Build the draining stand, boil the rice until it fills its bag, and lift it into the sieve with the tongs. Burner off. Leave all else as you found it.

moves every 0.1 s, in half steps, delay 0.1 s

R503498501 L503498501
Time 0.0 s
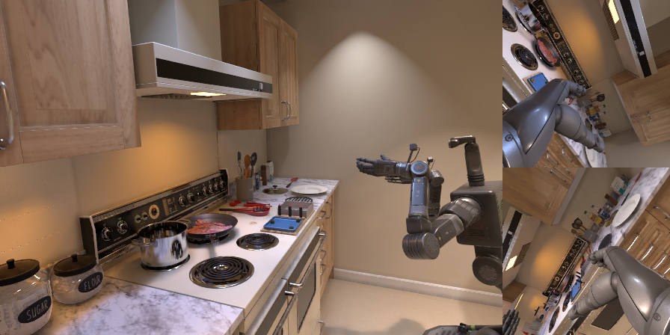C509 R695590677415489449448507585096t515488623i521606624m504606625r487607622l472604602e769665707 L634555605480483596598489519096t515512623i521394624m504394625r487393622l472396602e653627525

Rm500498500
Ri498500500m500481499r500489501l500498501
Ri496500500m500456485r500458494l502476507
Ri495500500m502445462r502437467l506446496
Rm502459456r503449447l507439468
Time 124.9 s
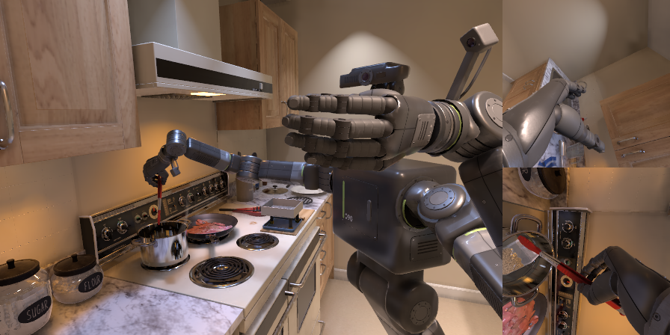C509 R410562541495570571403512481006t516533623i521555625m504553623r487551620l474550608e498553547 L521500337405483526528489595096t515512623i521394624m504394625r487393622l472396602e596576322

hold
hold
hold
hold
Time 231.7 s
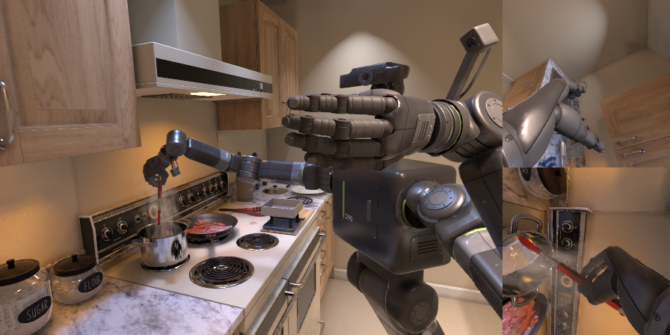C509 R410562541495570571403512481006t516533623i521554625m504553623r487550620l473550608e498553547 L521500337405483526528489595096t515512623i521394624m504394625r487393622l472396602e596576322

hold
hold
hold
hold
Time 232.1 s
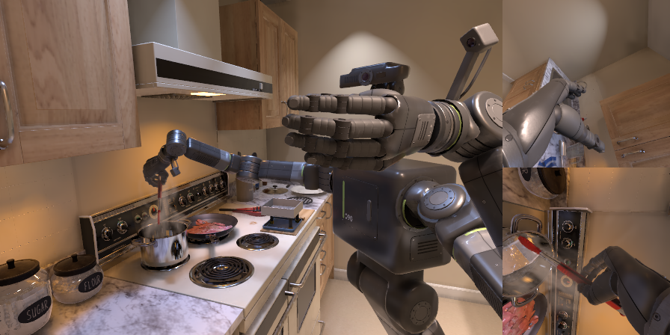C509 R410562541495570571403512481006t516533623i521554625m504553623r487550620l473550608e498553547 L521500337405483526528489595096t515512623i521394624m504394625r487393622l472396602e596576322

hold
hold
hold
hold
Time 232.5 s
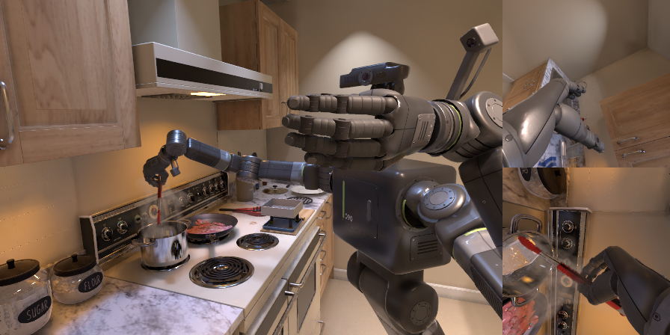C509 R410562541495570571403512481006t516533623i521554625m504553623r487550620l473550608e498553547 L521500337405483526528489595096t515512623i521394624m504394625r487393622l472396602e596576322

hold
hold
hold
hold
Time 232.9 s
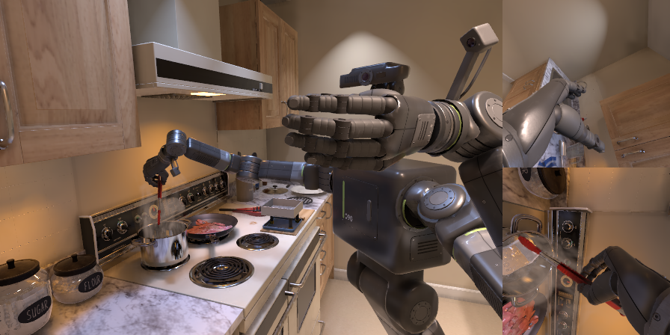C509 R410562541495570571403512481006t516533623i521554625m504553623r487550620l473550608e498553547 L521500337405483526528489595096t515512623i521394624m504394625r487393622l472396602e596576322

hold
hold
hold
Rt499543476i498474486
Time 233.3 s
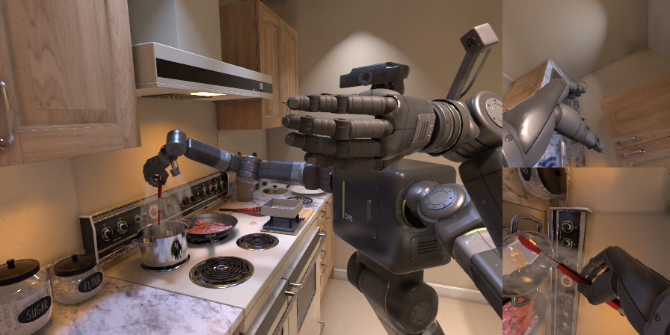C509 R410562541495570571403512481006t516533623i521554625m504553623r487550620l473550608e498553547 L521500337405483526528489595096t515512623i521394624m504394625r487393622l472396602e596576322

hold
hold
hold
hold
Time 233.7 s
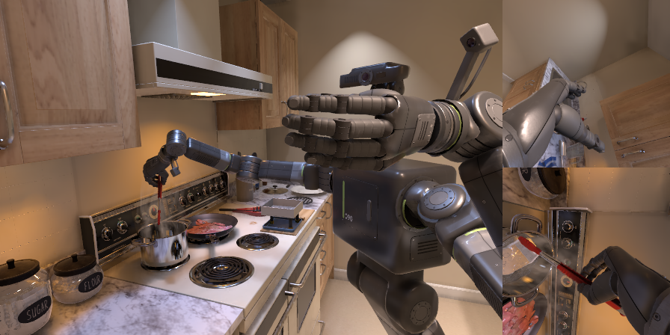C509 R410562541495570571403512481006t516533623i521554625m504553623r487550620l473550608e498553547 L521500337405483526528489595096t515512623i521394624m504394625r487393622l472396602e596576322

hold
hold
hold
hold
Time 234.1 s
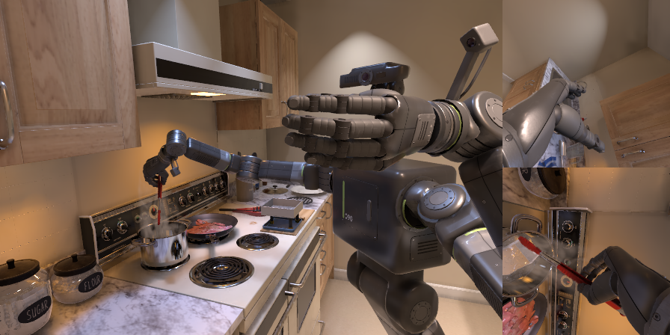C509 R410562541495570571403512481006t516533623i521554625m504553623r487550620l473550608e498553547 L521500337405483526528489595096t515512623i521394624m504394625r487393622l472396602e596576322

hold
hold
hold
hold
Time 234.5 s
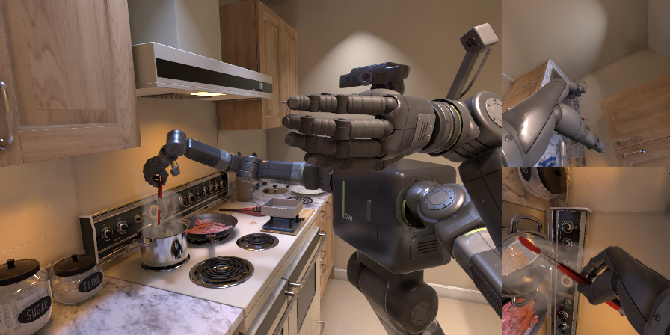C509 R410562541495570571403512481006t516533623i521554625m504553623r487550620l473550608e498553547 L521500337405483526528489595096t515512623i521394624m504394625r487393622l472396602e596576322

hold
hold
hold
hold
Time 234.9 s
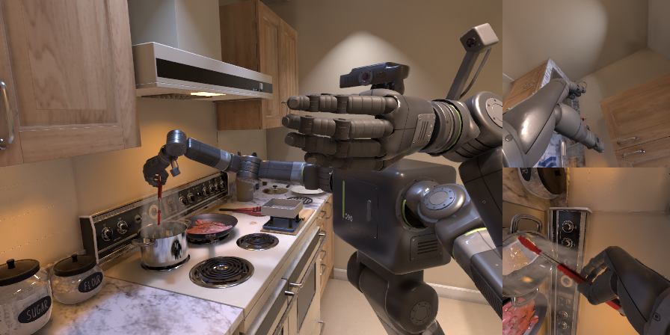C509 R410562541495570571403512481006t516533623i521554625m504553623r487550620l473550608e498553547 L521500337405483526528489595096t515512623i521394624m504394625r487393622l472396602e596576322

hold
hold
hold
hold
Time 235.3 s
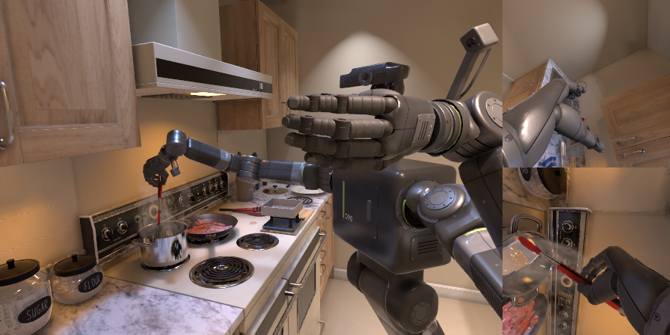C509 R410562541495570571403512481006t516533623i521554625m504553623r487550620l473550608e498553547 L521500337405483526528489595096t515512623i521394624m504394625r487393622l472396602e596576322

hold
hold
hold
hold
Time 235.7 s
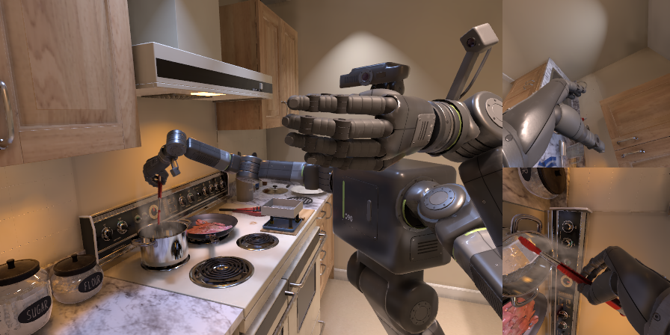C509 R410562541495570571403512481006t516533623i521554625m504553623r487550620l473550608e498553547 L521500337405483526528489595096t515512623i521394624m504394625r487393622l472396602e596576322

hold
hold
hold
hold
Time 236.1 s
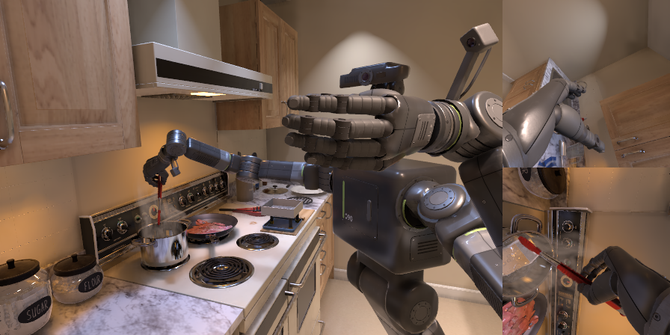C509 R410562541495570571403512481006t516533623i521554625m504553623r487550620l473550608e498553547 L521500337405483526528489595096t515512623i521394624m504394625r487393622l472396602e596576322

hold
hold
hold
hold
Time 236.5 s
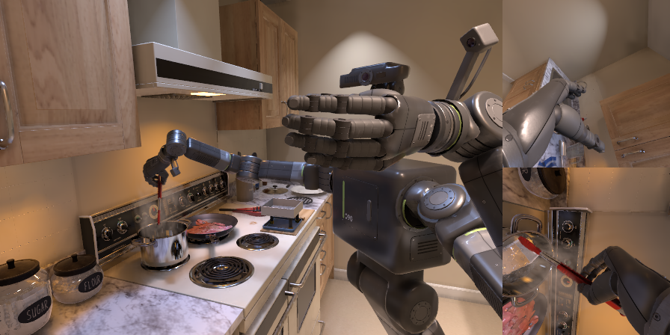C509 R410562541495570571403512481006t516533623i521554625m504553623r487550620l473550608e498553547 L521500337405483526528489595096t515512623i521394624m504394625r487393622l472396602e596576322

hold
hold
hold
hold
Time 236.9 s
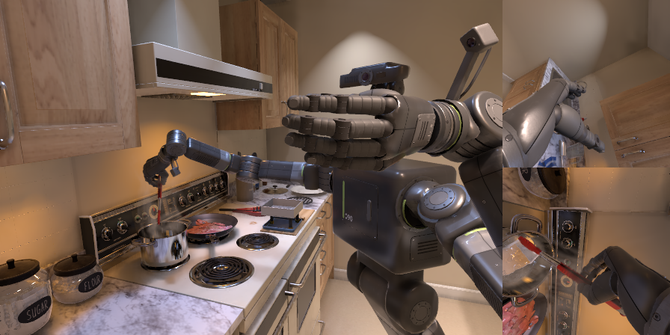C509 R410562541495570571403512481006t516533623i521554625m504553623r487550620l473550608e498553547 L521500337405483526528489595096t515512623i521394624m504394625r487393622l472396602e596576322

hold
hold
hold
hold
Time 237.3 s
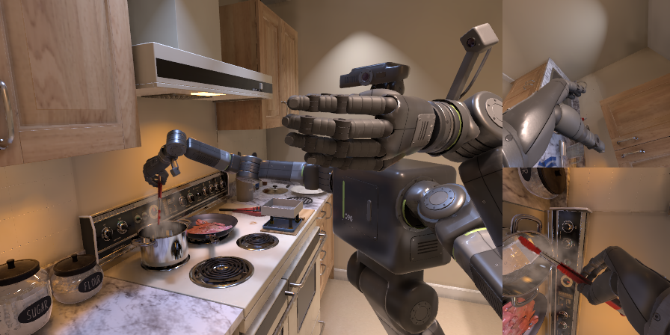C509 R410562541495570571403512481006t516533623i521554625m504553623r487550620l473550608e498553547 L521500337405483526528489595096t515512623i521394624m504394625r487393622l472396602e596576322

hold
hold
hold
hold
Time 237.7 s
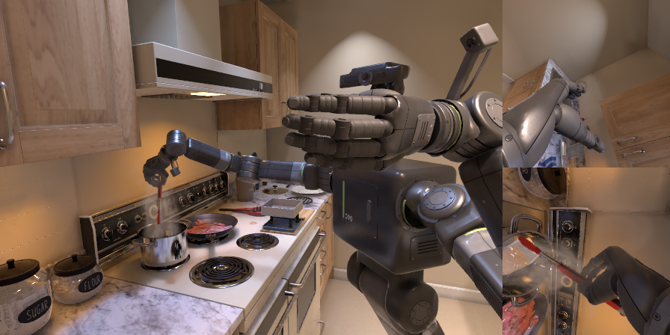C509 R410562541495570571403512481006t516533623i521554625m504553623r487550620l473550608e498553547 L521500337405483526528489595096t515512623i521394624m504394625r487393622l472396602e596576322

hold
hold
hold
hold
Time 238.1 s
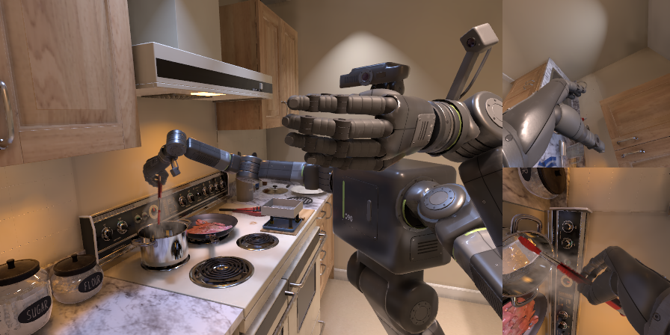C509 R410562541495570571403512481006t516533623i521554625m504553623r487550620l473550608e498553547 L521500337405483526528489595096t515512623i521394624m504394625r487393622l472396602e596576322

hold
hold
hold
hold
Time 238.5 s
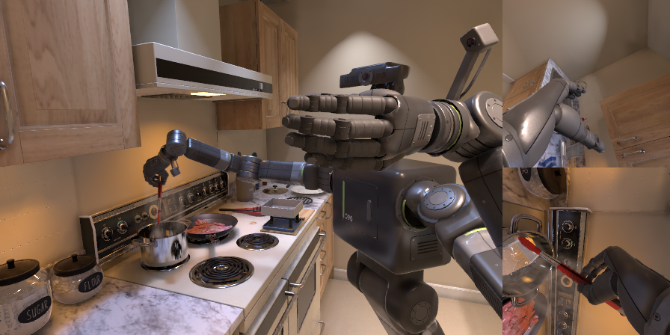C509 R410562541495570571403512481006t516533623i521554625m504553623r487550620l473550608e498553547 L521500337405483526528489595096t515512623i521394624m504394625r487393622l472396602e596576322

hold
hold
hold
hold
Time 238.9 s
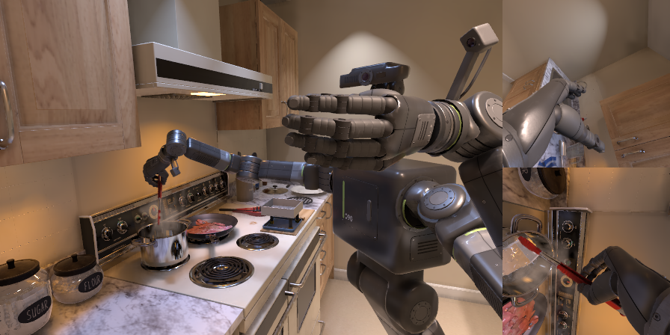C509 R410562541495570571403512481006t516533623i521554625m504553623r487550620l473550608e498553547 L521500337405483526528489595096t515512623i521394624m504394625r487393622l472396602e596576322

hold
hold
hold
hold
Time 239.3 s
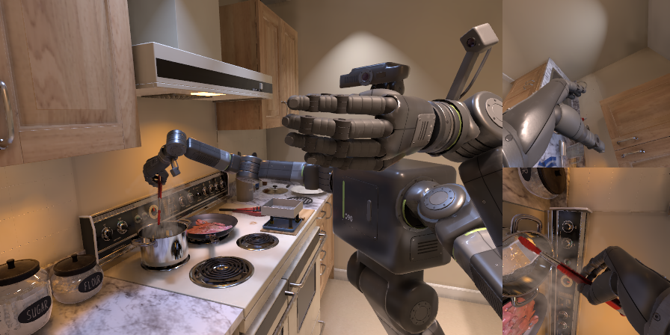C509 R410562541495570571403512481006t516533623i521554625m504553623r487550620l473550608e498553547 L521500337405483526528489595096t515512623i521394624m504394625r487393622l472396602e596576322

hold
hold
hold
hold
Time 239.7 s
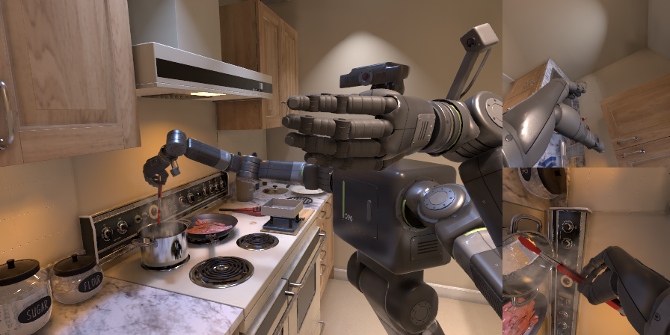C509 R410562541495570571403512481006t516533623i521554625m504553623r487550620l473550608e498553547 L521500337405483526528489595096t515512623i521394624m504394625r487393622l472396602e596576322

hold
hold
hold
hold
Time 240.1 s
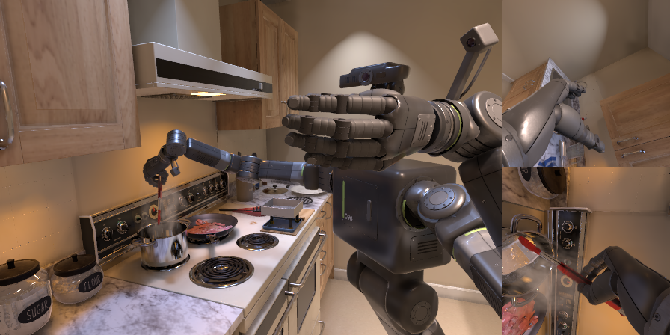C509 R410562541495570571403512481006t516533623i521554625m504553623r487550620l473550608e498553547 L521500337405483526528489595096t515512623i521394624m504394625r487393622l472396602e596576322

hold
hold
hold
hold
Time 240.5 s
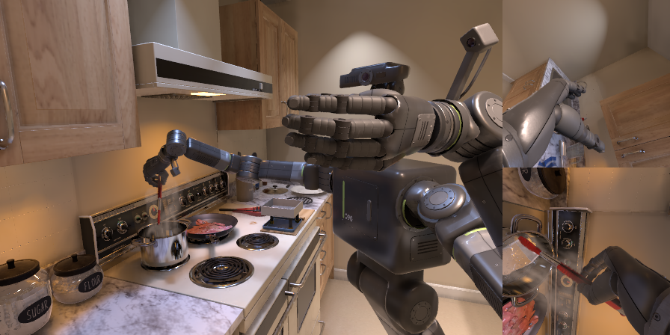C509 R410562541495570571403512481006t516533623i521554625m504553623r487550620l473550608e498553547 L521500337405483526528489595096t515512623i521394624m504394625r487393622l472396602e596576322

hold
hold
hold
hold
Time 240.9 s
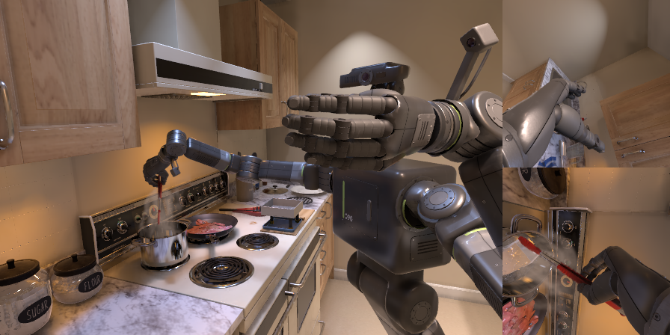C509 R410562541495570571403512481006t516533623i521554625m504553623r487550620l473550608e498553547 L521500337405483526528489595096t515512623i521394624m504394625r487393622l472396602e596576322

hold
hold
hold
hold
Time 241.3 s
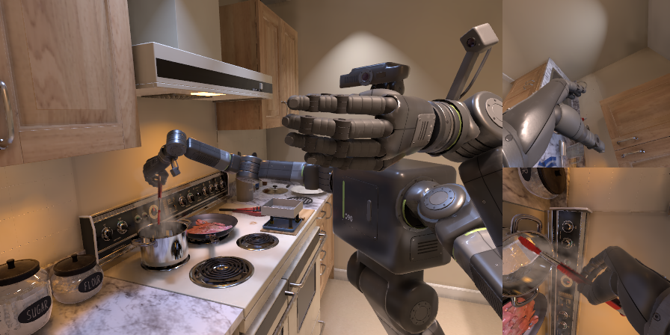C509 R410562541495570571403512481006t516533623i521554625m504553623r487550620l473550608e498553547 L521500337405483526528489595096t515512623i521394624m504394625r487393622l472396602e596576322

hold
hold
hold
hold
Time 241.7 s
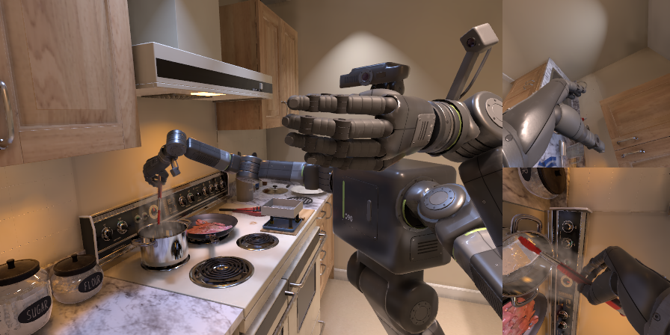C509 R410562541495570571403512481006t516533623i521554625m504553623r487550620l473550608e498553547 L521500337405483526528489595096t515512623i521394624m504394625r487393622l472396602e596576322

hold
hold
hold
hold
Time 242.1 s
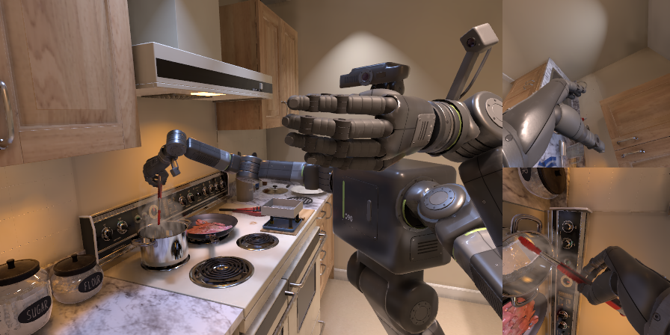C509 R410562541495570571403512481006t516533623i521554625m504553623r487550620l473550608e498553547 L521500337405483526528489595096t515512623i521394624m504394625r487393622l472396602e596576322

hold
hold
hold
hold
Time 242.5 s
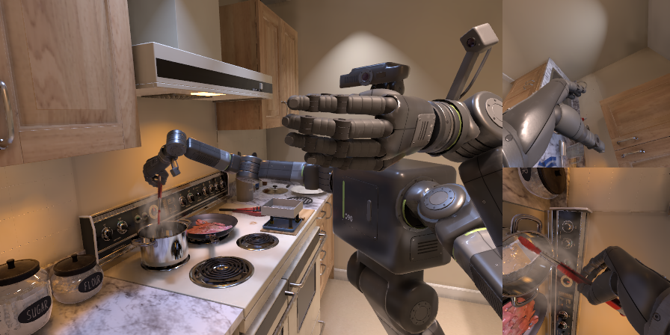C509 R410562541495570571403512481006t516533623i521554625m504553623r487550620l473550608e498553547 L521500337405483526528489595096t515512623i521394624m504394625r487393622l472396602e596576322

hold
hold
hold
hold
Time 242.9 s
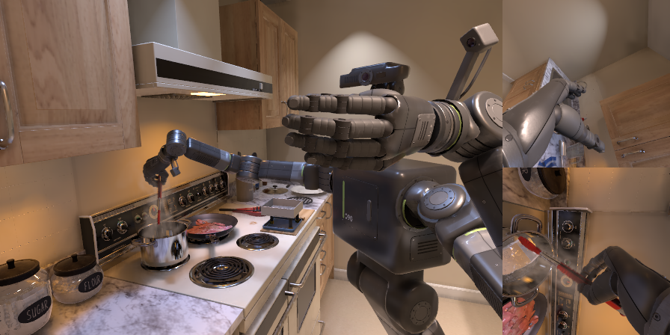C509 R410562541495570571403512481006t516533623i521554625m504553623r487550620l473550608e498553547 L521500337405483526528489595096t515512623i521394624m504394625r487393622l472396602e596576322

hold
hold
hold
hold
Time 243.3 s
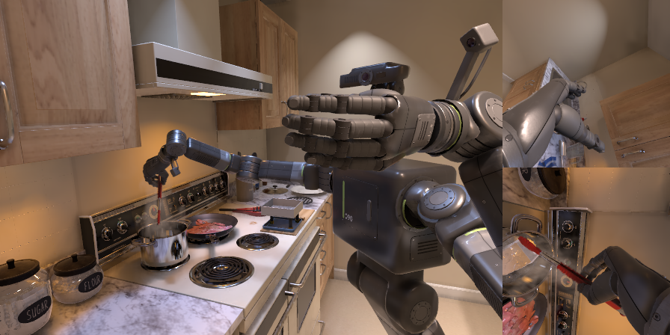C509 R410562541495570571403512481006t516533623i521554625m504553623r487550620l473550608e498553547 L521500337405483526528489595096t515512623i521394624m504394625r487393622l472396602e596576322

hold
hold
hold
hold
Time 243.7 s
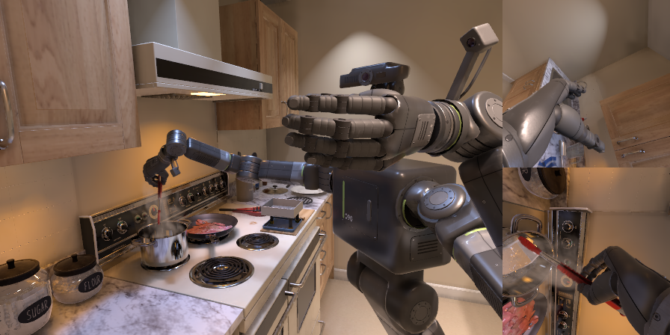C509 R410562541495570571403512481006t516533623i521554625m504553623r487550620l473550608e498553547 L521500337405483526528489595096t515512623i521394624m504394625r487393622l472396602e596576322

hold
hold
hold
hold
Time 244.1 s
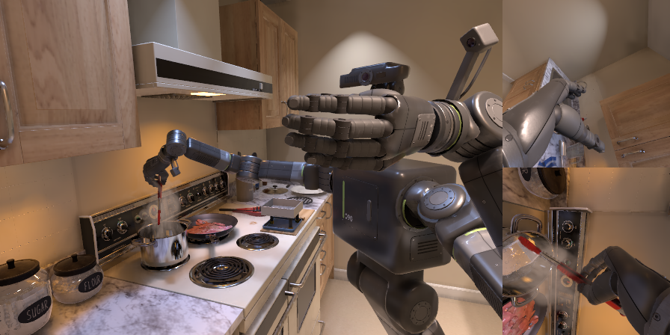C509 R410562541495570571403512481006t516533623i521554625m504553623r487550620l473550608e498553547 L521500337405483526528489595096t515512623i521394624m504394625r487393622l472396602e596576322

hold
hold
hold
hold
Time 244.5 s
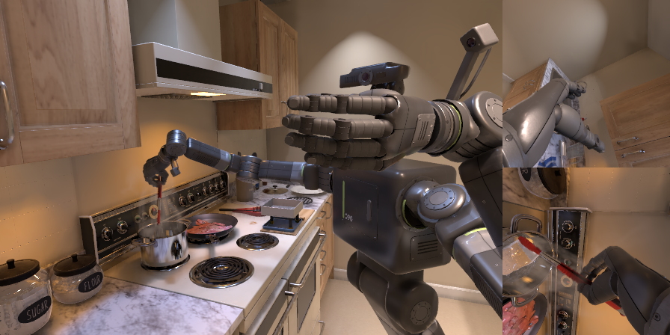C509 R410562541495570571403512481006t516533623i521554625m504553623r487550620l473550608e498553547 L521500337405483526528489595096t515512623i521394624m504394625r487393622l472396602e596576322

hold
hold
hold
hold
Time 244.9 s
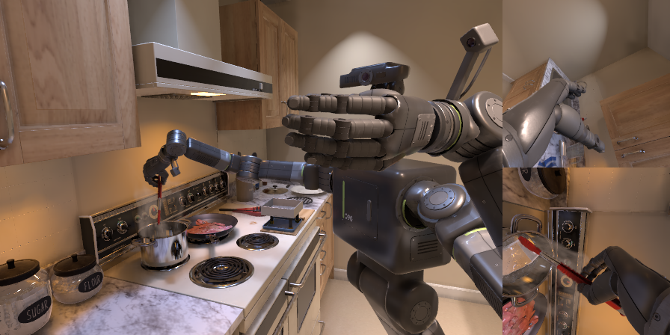C509 R410562541495570571403512481006t516533623i521554625m504553623r487550620l473550608e498553547 L521500337405483526528489595096t515512623i521394624m504394625r487393622l472396602e596576322

hold
hold
hold
hold
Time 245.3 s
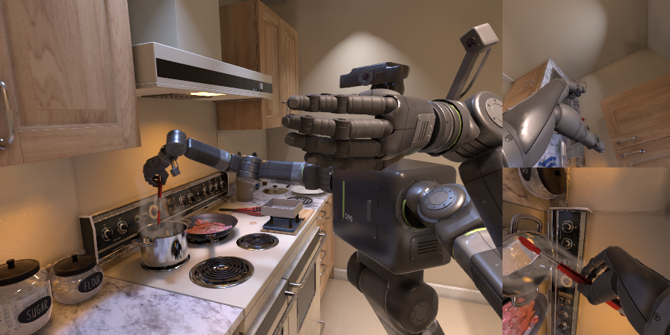C509 R410562541495570571403512481006t516533623i521554625m504553623r487550620l473550608e498553547 L521500337405483526528489595096t515512623i521394624m504394625r487393622l472396602e596576322

hold
hold
hold
hold
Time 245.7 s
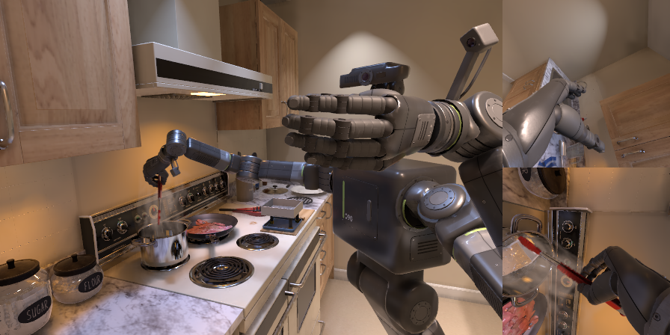C509 R410562541495570571403512481006t516533623i521554625m504553623r487550620l473550608e498553547 L521500337405483526528489595096t515512623i521394624m504394625r487393622l472396602e596576322

hold
hold
hold
hold
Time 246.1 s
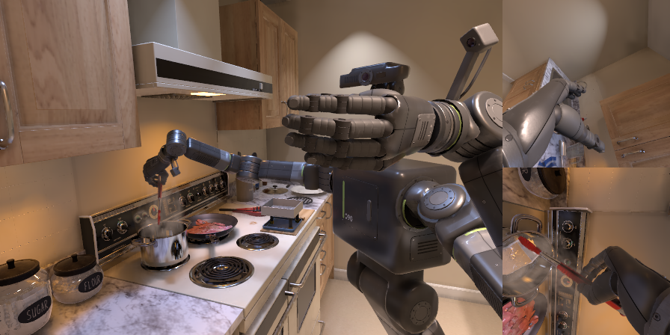C509 R410562541495570571403512481006t516533623i521554625m504553623r487550620l473550608e498553547 L521500337405483526528489595096t515512623i521394624m504394625r487393622l472396602e596576322

hold
hold
hold
hold
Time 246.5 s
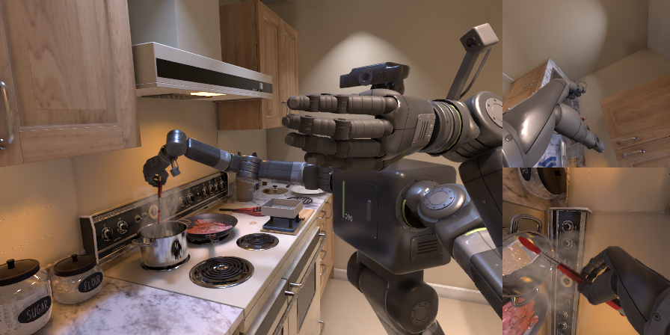C509 R410562541495570571403512481006t516533623i521554625m504553623r487550620l473550608e498553547 L521500337405483526528489595096t515512623i521394624m504394625r487393622l472396602e596576322

hold
hold
hold
hold
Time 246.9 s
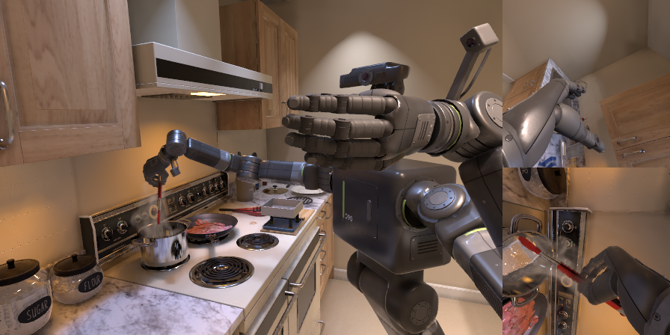C509 R410562541495570571403512481006t516533623i521554625m504553623r487550620l473550608e498553547 L521500337405483526528489595096t515512623i521394624m504394625r487393622l472396602e596576322

hold
hold
hold
hold
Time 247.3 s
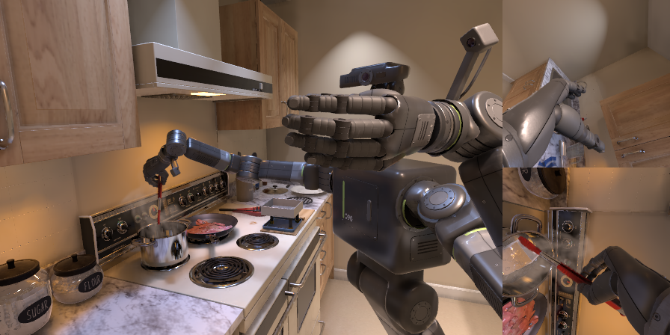C509 R410562541495570571403512481006t516533623i521554625m504553623r487550620l473550608e498553547 L521500337405483526528489595096t515512623i521394624m504394625r487393622l472396602e596576322

hold
hold
hold
hold
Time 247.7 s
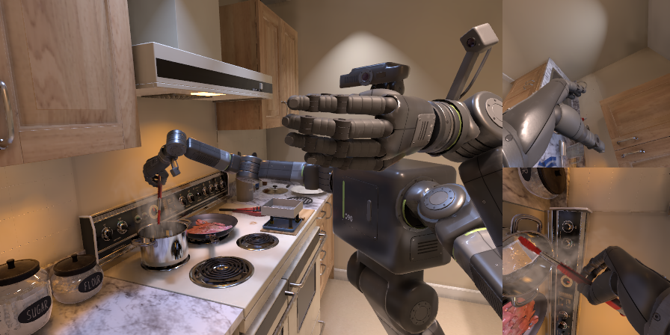C509 R410562541495570571403512481006t516533623i521554625m504553623r487550620l473550608e498553547 L521500337405483526528489595096t515512623i521394624m504394625r487393622l472396602e596576322

hold
hold
hold
hold
